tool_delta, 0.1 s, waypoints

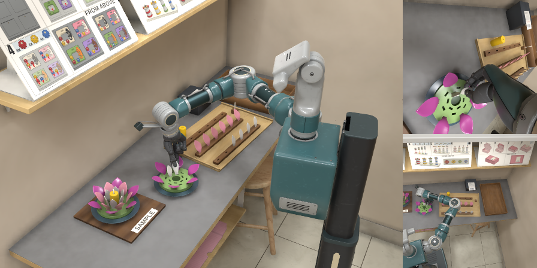R -100 1064 1391, 17 90 -40, 4 40 92, 0, tips 14 41 124, 23 53 125, 6 52 125, -10 43 56, -22 42 51. Base. Camera 1125, 0 56 83, 100 0 0

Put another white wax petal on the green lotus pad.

R499496501488508501500t500518492i498491496m499489494r500499500l501499501 B500500500
